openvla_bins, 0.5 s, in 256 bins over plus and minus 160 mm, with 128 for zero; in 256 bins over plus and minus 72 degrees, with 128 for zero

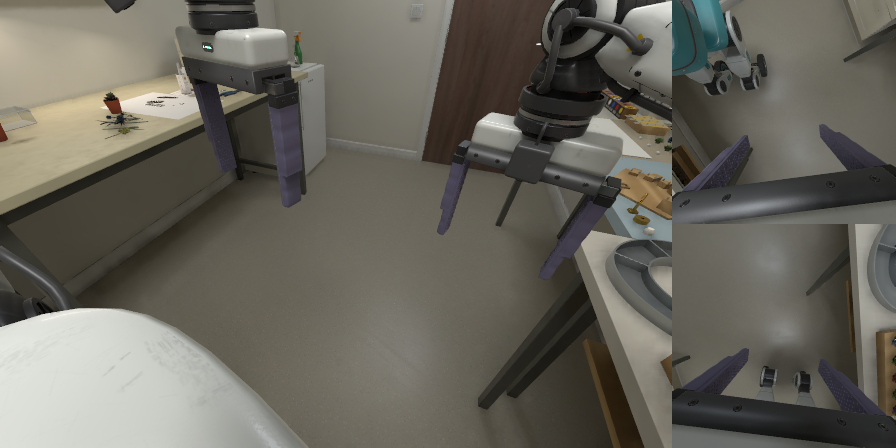R 221 29 398, 0 78 62, 77 40 -50, 128. L -108 -64 380, 0 78 62, -77 -40 50, 128. Base. Head 40 39. Camera 401, 0 -78 -62

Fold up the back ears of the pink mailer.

128 128 128 128 128 128 255 128 128 128 128 128 128 255 127 128 119 128 128
